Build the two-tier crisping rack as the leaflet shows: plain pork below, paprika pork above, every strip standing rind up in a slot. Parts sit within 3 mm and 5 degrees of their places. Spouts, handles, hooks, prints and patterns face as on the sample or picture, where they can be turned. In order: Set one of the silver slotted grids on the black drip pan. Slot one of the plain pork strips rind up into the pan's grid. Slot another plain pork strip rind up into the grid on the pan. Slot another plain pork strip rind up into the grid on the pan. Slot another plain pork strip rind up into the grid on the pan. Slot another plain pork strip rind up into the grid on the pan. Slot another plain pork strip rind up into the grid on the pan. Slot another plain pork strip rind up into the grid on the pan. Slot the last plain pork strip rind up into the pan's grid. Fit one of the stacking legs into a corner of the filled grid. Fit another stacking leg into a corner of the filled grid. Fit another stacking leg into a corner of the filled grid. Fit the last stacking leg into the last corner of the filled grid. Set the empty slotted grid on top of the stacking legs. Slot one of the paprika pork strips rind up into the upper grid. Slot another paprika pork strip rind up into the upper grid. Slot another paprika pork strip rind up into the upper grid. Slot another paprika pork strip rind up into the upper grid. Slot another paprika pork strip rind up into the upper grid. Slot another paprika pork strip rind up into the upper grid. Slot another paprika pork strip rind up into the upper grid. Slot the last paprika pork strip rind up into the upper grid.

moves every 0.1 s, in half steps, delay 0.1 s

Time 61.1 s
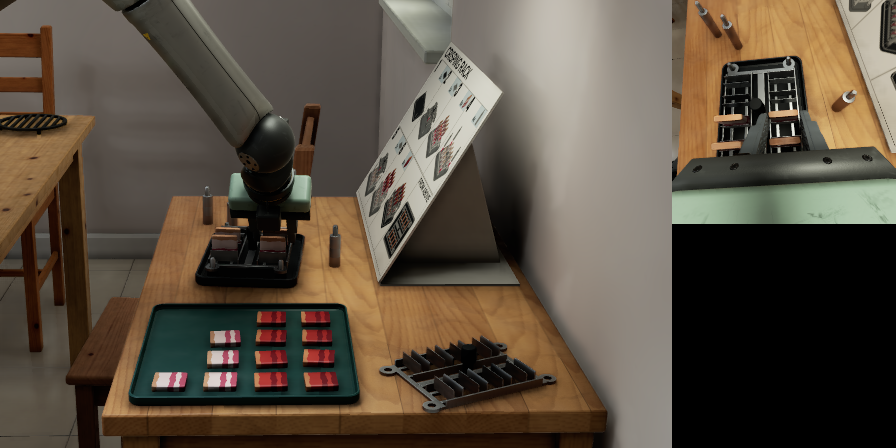C518 R479628619502576564600501497045e420516564

hold
hold
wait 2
R500480500
R500462500499500498500
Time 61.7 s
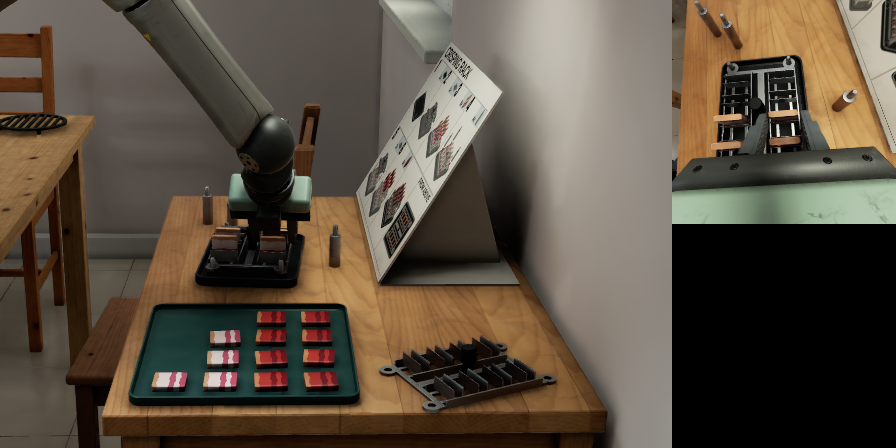C518 R479628619502577564600501497040e420516564

R497464495493492490500
R496478491487486482500
R495486482483482478500
R493490473479480477500
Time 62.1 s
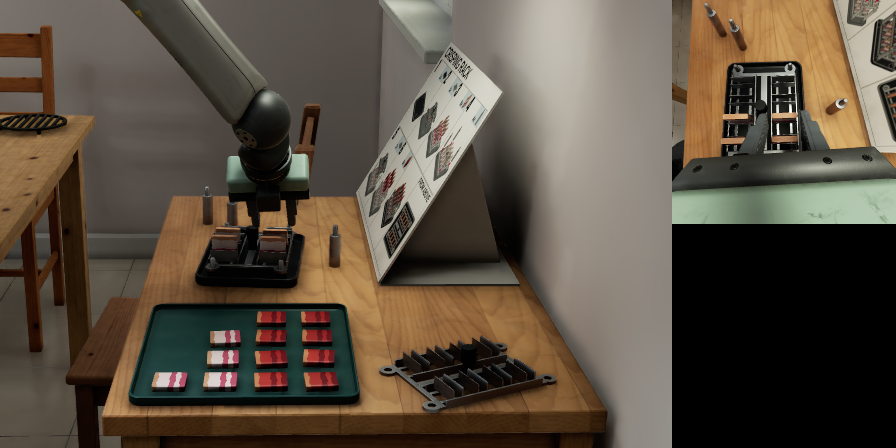C518 R479621618504580560600493502040e415510566

R492492462479480477500
R488494455479482477500
R486498446478482477500
R484498441478482477500
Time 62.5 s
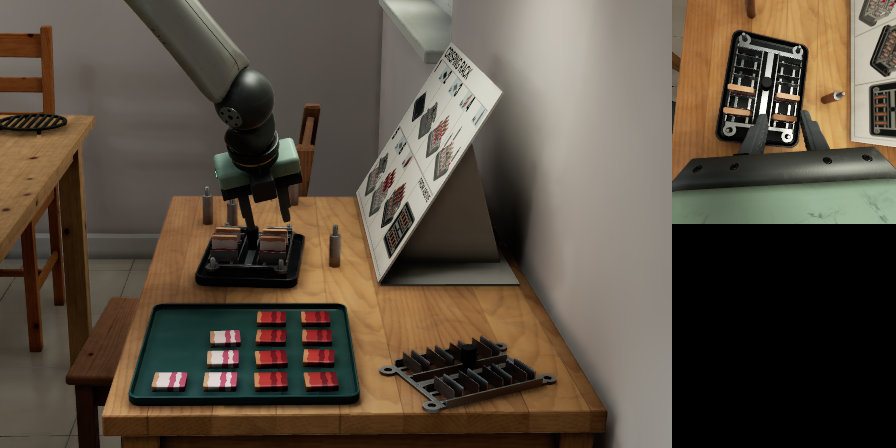C518 R477619610511587548595477519040e409503567

R484500435477482479500
R481502428475484480500
R480504425475484480500
R479506421475484480500
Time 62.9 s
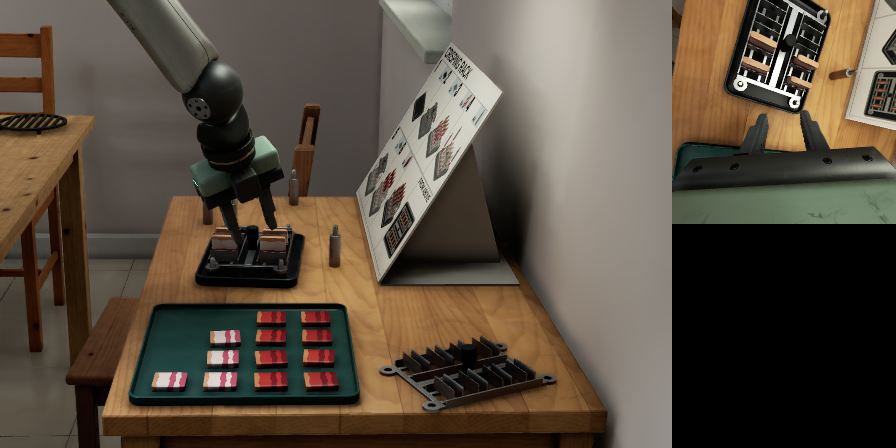C518 R474619598519591536588467535040e402497565

R478508417474484482500
R478508417472482483500
R479508415472482483500
R477510414473482484500
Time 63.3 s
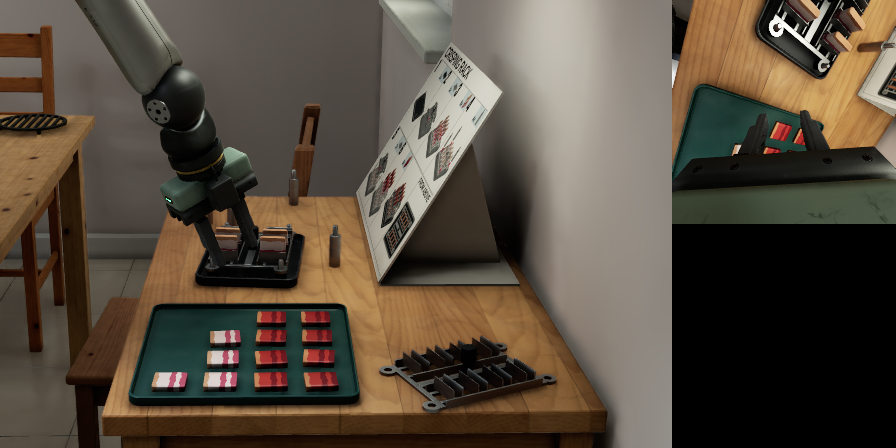C518 R469620580529593521577464553040e396493562

R477512414473482484500
R477514414473480486500
R478514417475480486500
R478514419475478485500
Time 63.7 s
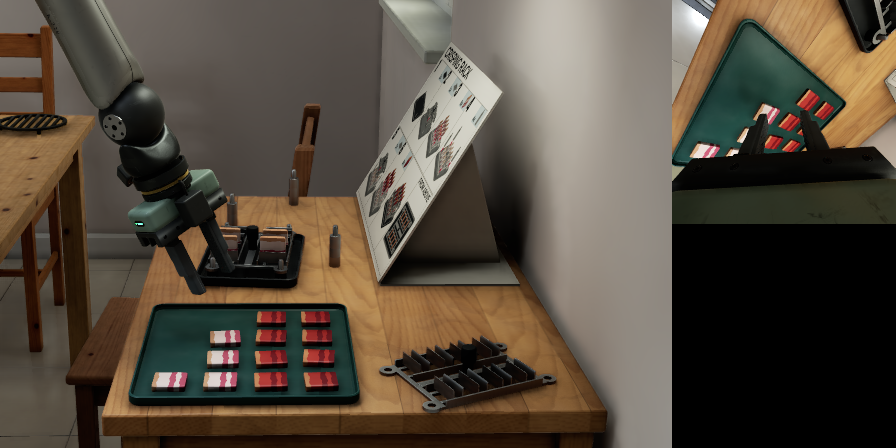C518 R464622561539592506564468570040e393492555

R479514421475476485500
R482512426477476487500
R483514430479476488500
R483514437479474486500
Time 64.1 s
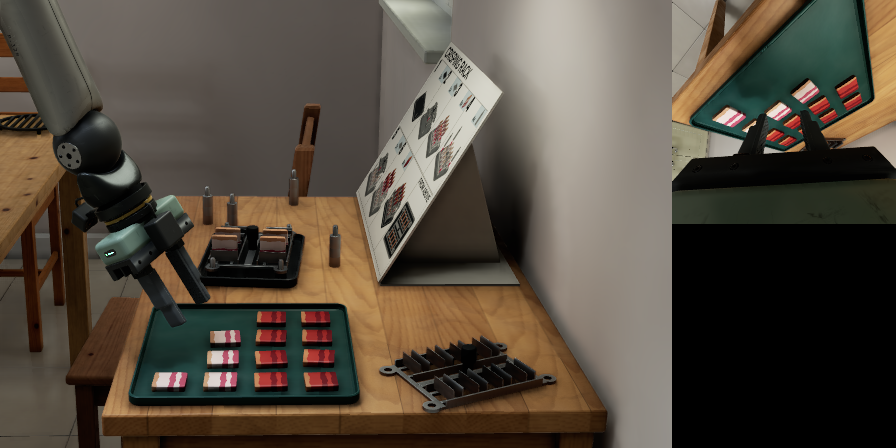C518 R458626541550586496544478587040e389494544

R485514444481474486500
R487514450483472487500
R489514459484472485500e486524448
R491512466486472485500e489524453
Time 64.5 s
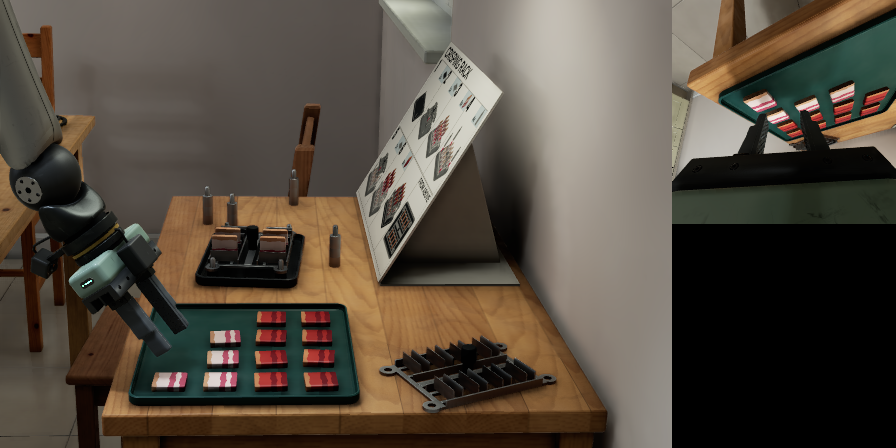C518 R455629528560580495523488597040e386498530

R494512477487472486500
R496510484489476486500
R498506493493482490500
R499504498493488494500
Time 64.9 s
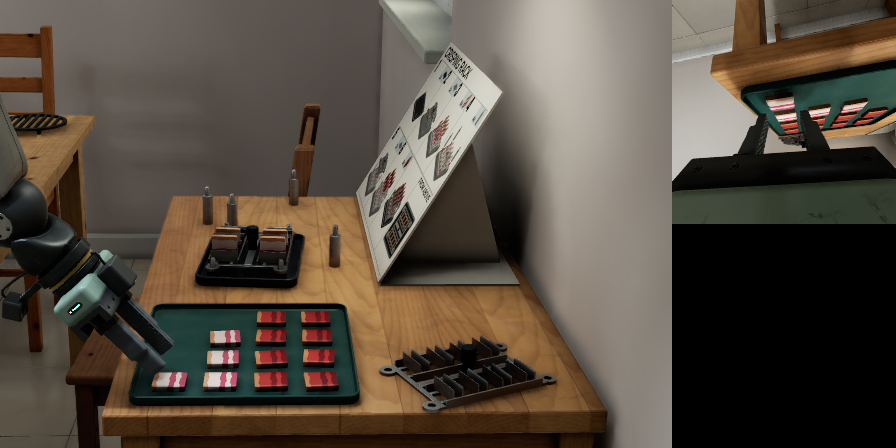C518 R453632523569573501501497600040e383504520

hold
hold
hold
R500510500
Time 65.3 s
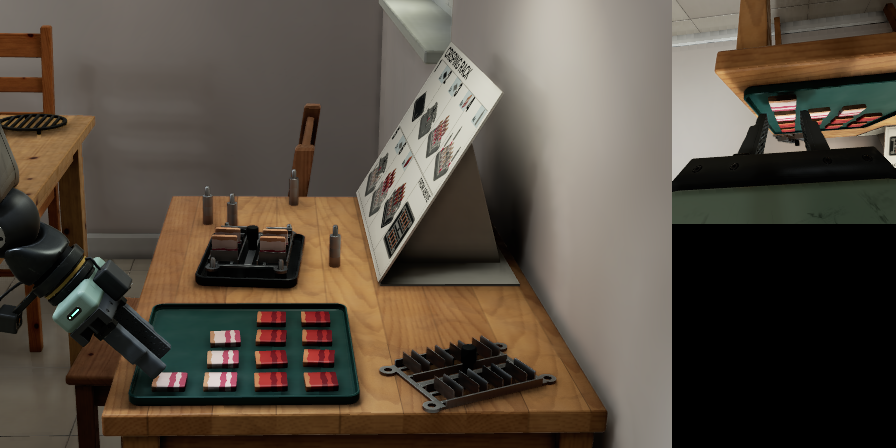C518 R453632522571571503496500600040e383505519

R502520501
R502520501
R500516500
R500512500
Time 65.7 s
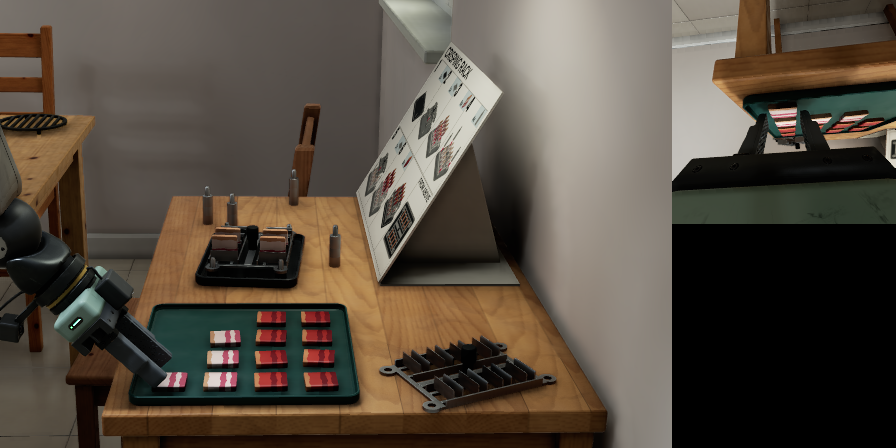C518 R453635522571571503496500600040e385507517

R501508498
hold
hold
R500500500500500500497
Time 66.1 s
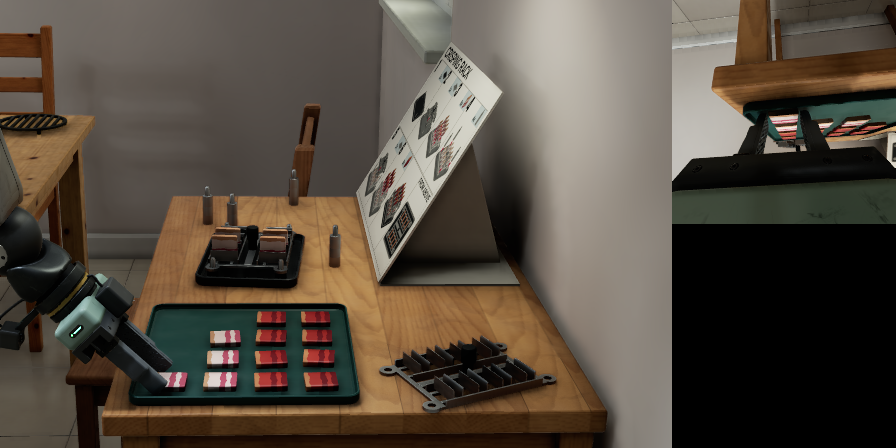C518 R453637522571571503496500600040e386509517

hold
R500500500500500500497
hold
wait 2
R499492502497496503500
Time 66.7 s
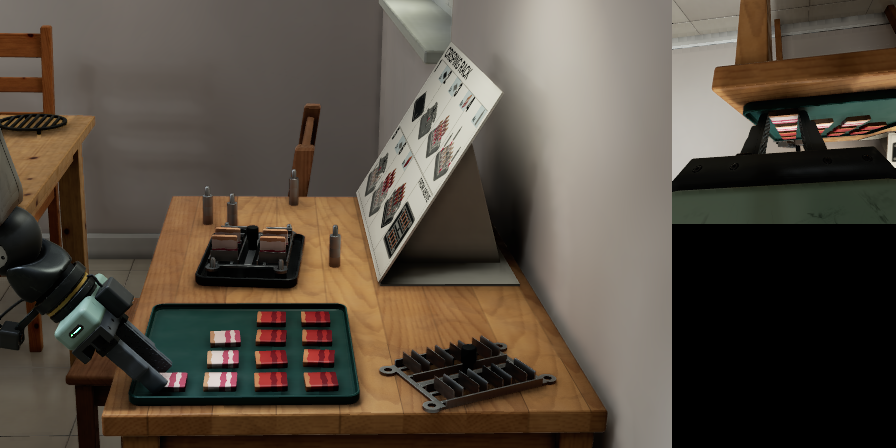C518 R453637522571571503496500600036e386509517

R499482504493494508496
R499476510489490516509
R501476517486484521500
R502476530483480524500
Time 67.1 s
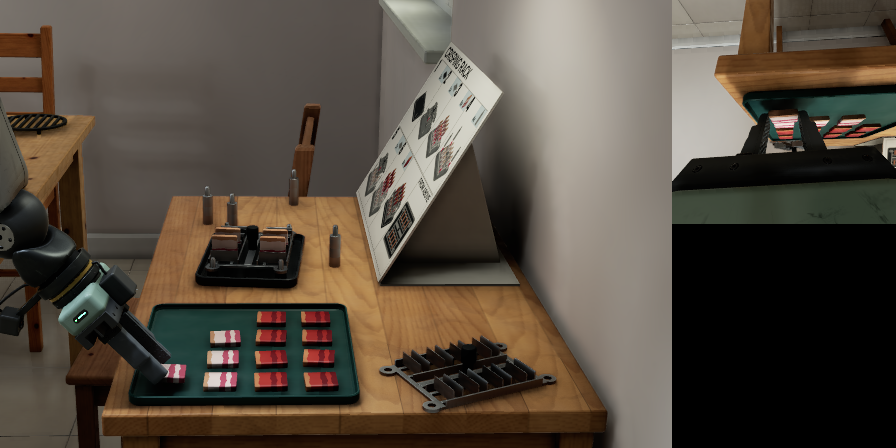C518 R453634523566575502491504600036e385504522

R503474540482480526500
R504472551482480526500
R506470560485478525500
R505470568485478525500
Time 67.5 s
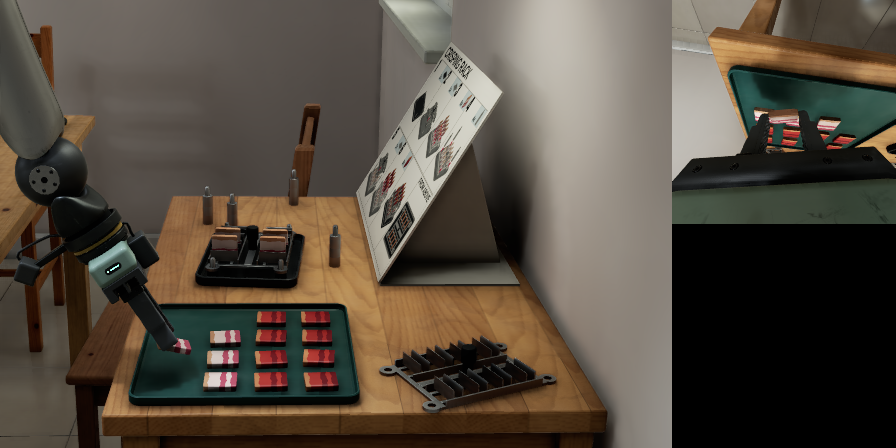C518 R454628532550587501474514596036e387495537

R505472576483476524500
R506472585483476522500
R508472588483476522500
R507474592483474522500
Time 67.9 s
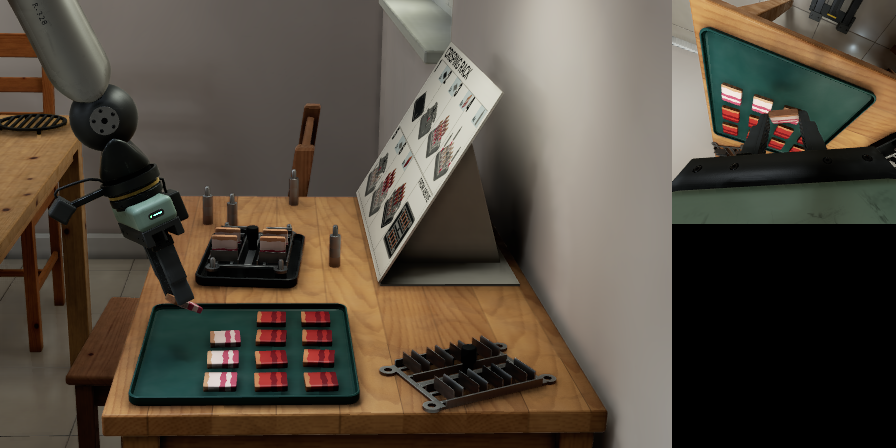C518 R455622546535594497457519588036e388489553

R508476596484474520500
R507476598484474520500
R506478600482474520500
R508482602482474518500
